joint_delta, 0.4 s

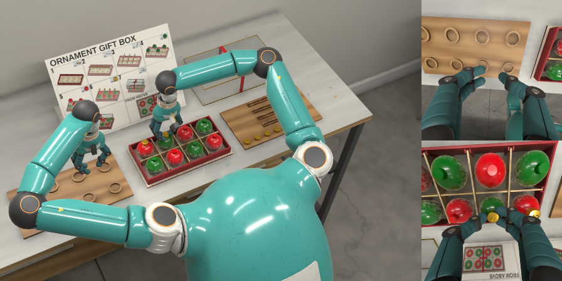R joints 135 39 -91 92 110 -79 -12, 485 33 79, 1 3 -100, 0 100 3, 14, tips 0 -16 146, 12 15 147, -12 14 148. L joints 118 95 -70 120 -72 97 -37, 430 300 132, 1 4 -100, 0 -100 -4, 23, tips 0 21 145, 12 -19 146, -12 -19 147. Torso joints 361. Base. Camera -585 524 1543, 53 -33 -79, -47 -88 5

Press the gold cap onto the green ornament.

R505502505497505492498486t500509496i500494497m500493497 Lt500500500i500500500m500500500 B500500500
